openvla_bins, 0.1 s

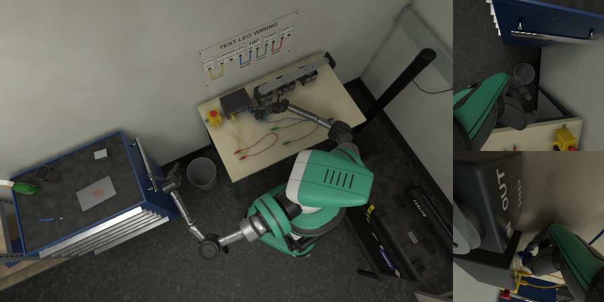R 150 -249 1735, -98 -9 20, 15 37 92, 0, tips 13 38 124, 16 59 126, 7 45 63, -10 43 56, -22 41 51. L -265 83 1495, 22 -69 69, 38 -59 -71, 13, tips 15 -27 124, 15 -67 125, 6 -43 74, -10 -40 66, -22 -39 60. Base. Camera 1620, -6 -31 -95

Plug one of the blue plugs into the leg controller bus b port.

127 127 128 128 128 128 0 128 128 128 128 128 128 128 128 128 128 128 128 128 128 128 128 128 128 128 128 128 34 128 128 128 128 128 128 128 128 128 128 128 128 128 128 128 128 128 128
